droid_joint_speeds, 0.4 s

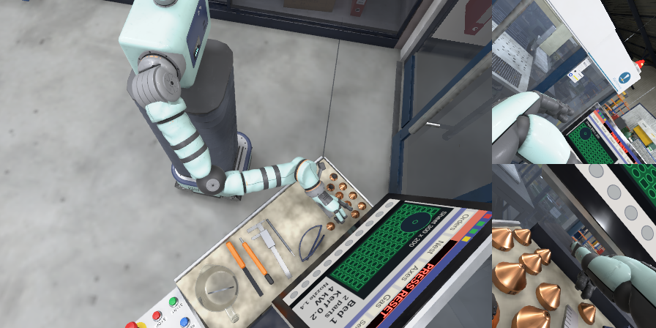R joints 33 41 -36 77 11 -76 102, 597 -397 4, 34 -27 -90, 71 -56 43, 0, tips 54 80 67, 19 59 84, 4 60 88. L joints 2 130 23 140 -36 -18 -82, 334 87 498, 6 -100 8, -99 -5 14, 81, tips 13 10 103, 18 -89 104, 3 -89 105. Torso joints 442. Camera 357 -670 1111, -7 33 -94, 98 21 0

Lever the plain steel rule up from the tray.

[0.00, 0.01, 0.00, 0.00, 0.00, 0.01, 0.00, 1.00, 0.000, 0.000, 0.000, 0.000, 0.000, 0.000, 0.000, 0.000, 0.000, 0.00, 0.00, 0.00, 0.00, 0.00, 0.00, 0.00, 0.00, 0.000, 0.000, 0.000, 0.000, 0.000, 0.000, 0.000, 0.000, 0.000, 0.000]
